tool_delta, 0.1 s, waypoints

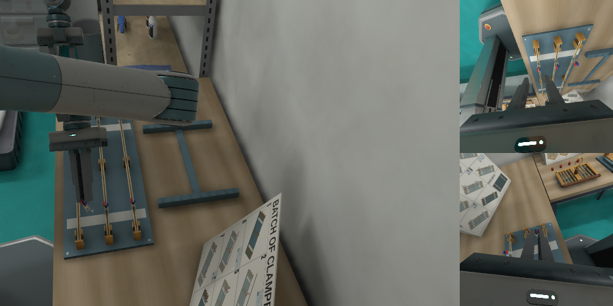R -250 794 624, 20 71 -68, -96 29 2, 9. L -410 765 1039, 18 76 -62, 96 0 28, 40. Base. Camera 917, 9 69 72, 99 -14 0

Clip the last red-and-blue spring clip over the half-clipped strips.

R502514488500500474498 L500500499500500500500 B499500500
